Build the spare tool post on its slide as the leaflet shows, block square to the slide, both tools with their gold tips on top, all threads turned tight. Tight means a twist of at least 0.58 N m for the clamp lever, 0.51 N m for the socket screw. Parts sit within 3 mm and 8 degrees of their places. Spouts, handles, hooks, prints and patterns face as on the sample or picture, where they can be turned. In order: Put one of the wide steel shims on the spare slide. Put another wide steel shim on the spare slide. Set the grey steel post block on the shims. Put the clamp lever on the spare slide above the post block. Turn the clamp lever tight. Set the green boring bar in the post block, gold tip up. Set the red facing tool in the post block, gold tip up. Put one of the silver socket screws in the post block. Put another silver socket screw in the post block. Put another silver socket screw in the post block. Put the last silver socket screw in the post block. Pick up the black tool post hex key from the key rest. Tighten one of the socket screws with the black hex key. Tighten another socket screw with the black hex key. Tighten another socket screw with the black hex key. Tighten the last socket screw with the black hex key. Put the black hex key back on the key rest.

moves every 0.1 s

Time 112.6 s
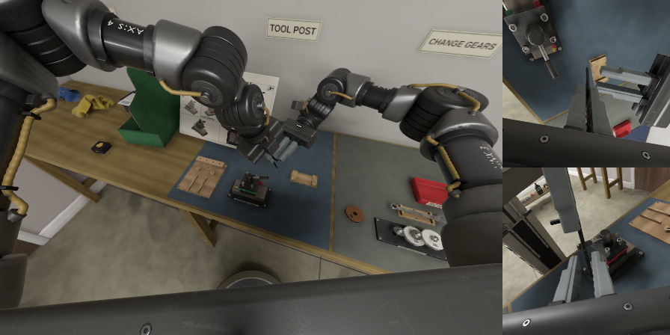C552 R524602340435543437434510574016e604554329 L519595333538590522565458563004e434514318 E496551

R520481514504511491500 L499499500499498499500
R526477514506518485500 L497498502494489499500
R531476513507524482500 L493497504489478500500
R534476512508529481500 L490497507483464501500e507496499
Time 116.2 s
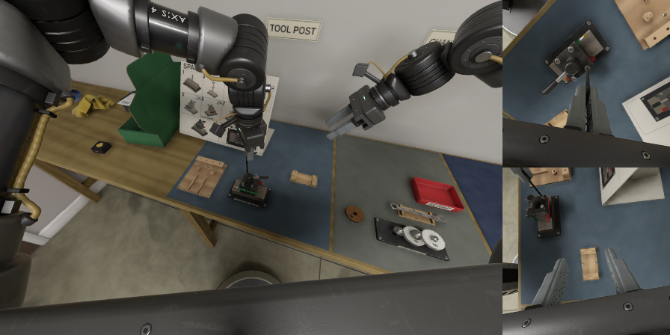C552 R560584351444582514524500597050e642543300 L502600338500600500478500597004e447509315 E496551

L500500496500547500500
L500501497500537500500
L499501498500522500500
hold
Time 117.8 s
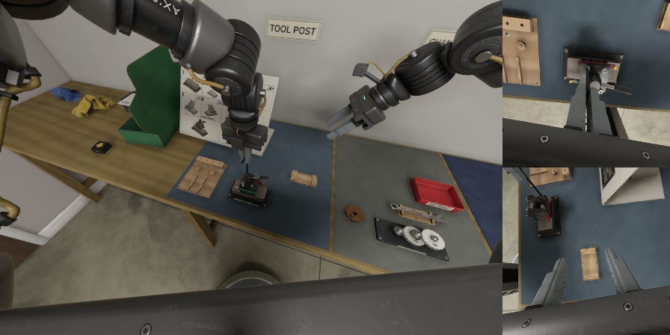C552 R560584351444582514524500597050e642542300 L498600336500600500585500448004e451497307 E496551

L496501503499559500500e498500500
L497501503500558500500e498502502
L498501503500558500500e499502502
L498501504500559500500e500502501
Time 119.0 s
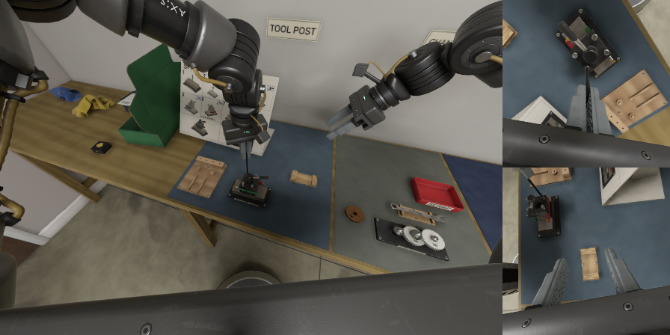C552 R560584351444582514524500597050e642543300 L499600340500600500404500473004e452497307 E496551

hold
hold
L500497500
L499493500500496500500
L498494499500475500500
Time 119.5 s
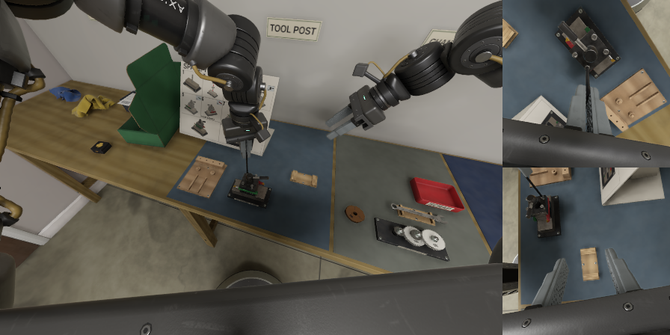C552 R560584351444582514524500597050e642543300 L499599340500600500405500468004e452497307 E496551

L497497498500452500500
L496500497500441500500
L496500497500439500500
L498500496500439500500
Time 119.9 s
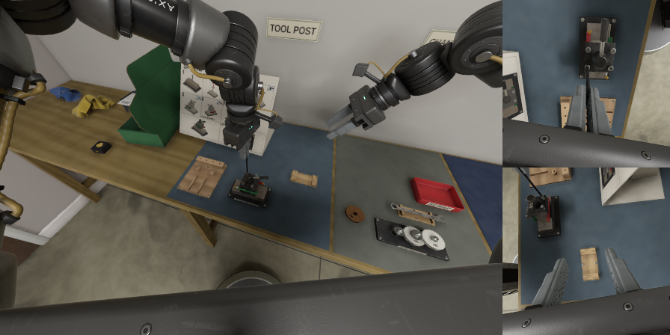C552 R560584351444582514524500597050e642543299 L498599338500600500461500408004e447500310 E496551

L499500495500439501500
R500500499 L500500495500438501500e494509506
L501499496500438500500e494509506
L502500496500439500500e495510507
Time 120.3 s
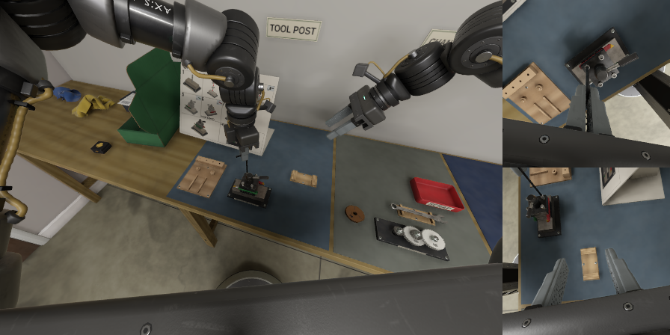C552 R560584350444582514524500597050e642543300 L498598337500600500547500412004e444504313 E496551

L502500496500438500500e496511507
L503500497500438500500e498512507
L504500498500438500500
L504500499500439500500
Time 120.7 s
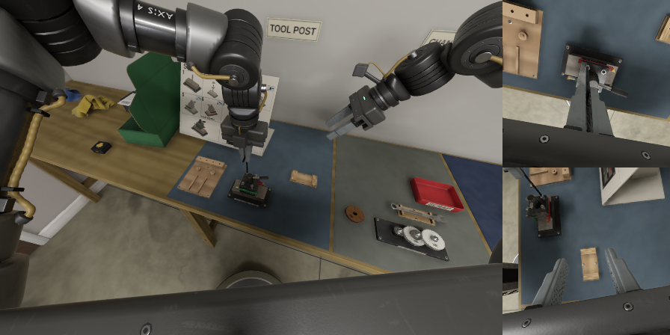C552 R560584350444582514524500597050e642543300 L499599336500600500598500480004e443510316 E496551

L504500499499439500500e503506503
L504500501499438500500e505501500
L504500502500437500500e505501500
L504500502500438500500e504501500
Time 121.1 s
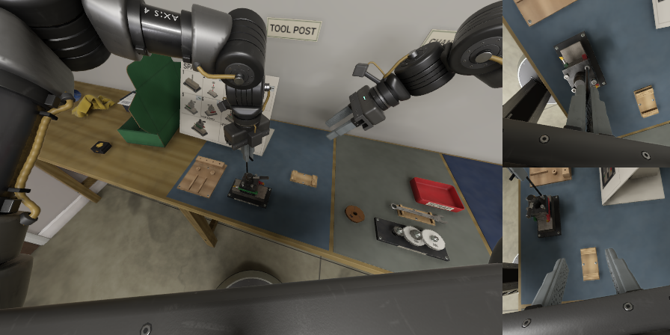C552 R560584350444582514524500597050e642543300 L501599336500600500577500564004e444511317 E496551

L503500503500439500500e504501500
L502500504500439500500e504499499
L501500504500438500500e503501500
L500499504500438500500e502500500
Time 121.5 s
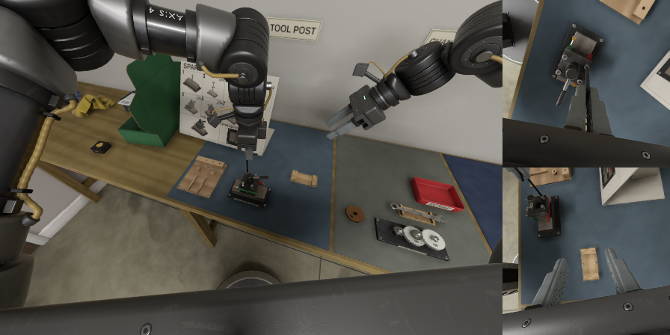C552 R560583350444582514524500597050e642542300 L502598338500600500499500600004e445511317 E496551

L499500504499438500500e501501501
L498500504499438500500e500500500
L497500503500442500500e498504502
L498502502500463500500
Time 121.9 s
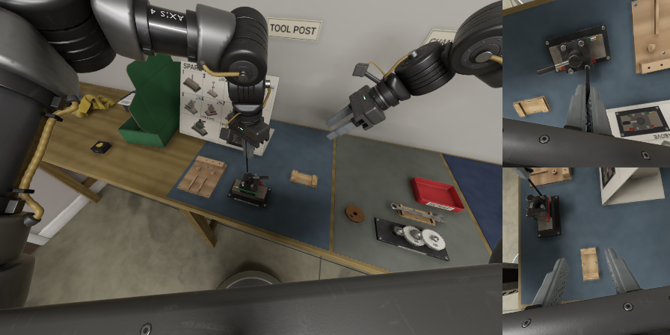C552 R560584350444582514524500597050e642543300 L501598339500600500425500566004e445512317 E496551

L499505500
L500506499500504500500
L501503499500515500500
L502501498500533500500
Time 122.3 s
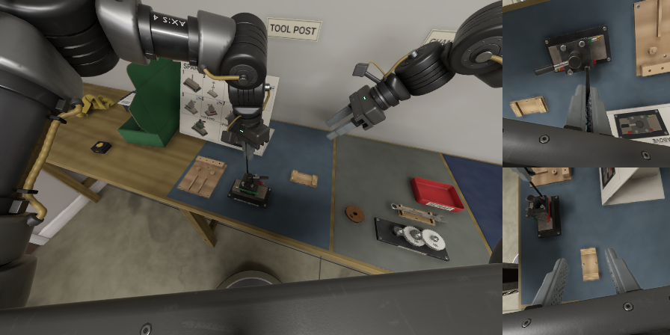C552 R560584350444582514524500597050e642543300 L501600339500600500432500573004e445514318 E496551

L502500497500550500500e505488494
L501501496500558500500
L501501495500560500500
L500501495500560500500
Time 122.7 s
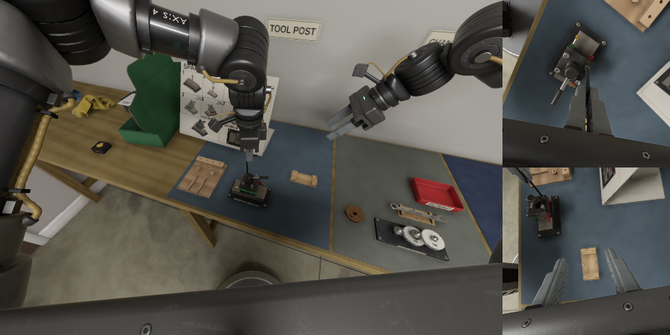C552 R560584350444582514524500597050e642543300 L502601338500600500508500600004e447509316 E496551

L499501495500560500500
L498500496500560500500
L497500496500561500500
L496500497500560500500
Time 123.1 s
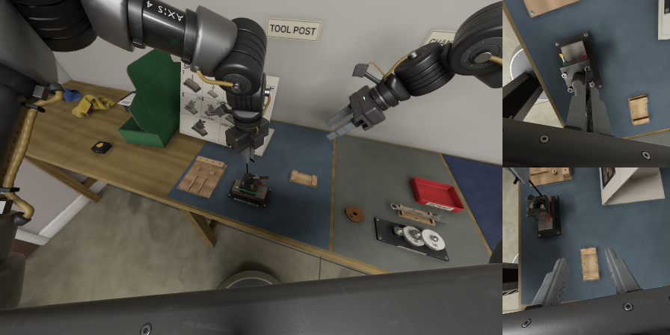C552 R560584350444582514524500597050e642543300 L501601336500600500582500558004e448505313 E496551

L496500498500561500500e503487491
L495500499500561500500e505486490
L495500500500561500500e506487490
L495501500500560501500
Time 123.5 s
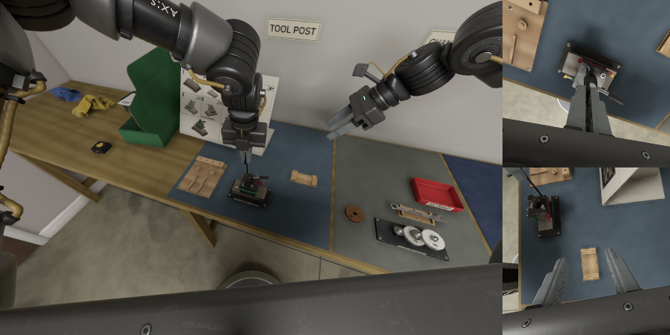C552 R560584350444582514524500597050e642543300 L499601336501600500597499475004e449499309 E496551

L496500501500560501500
L496500502500560501500e503496497
L496500503500560500500e501499499
L497500504500561500500e500501501
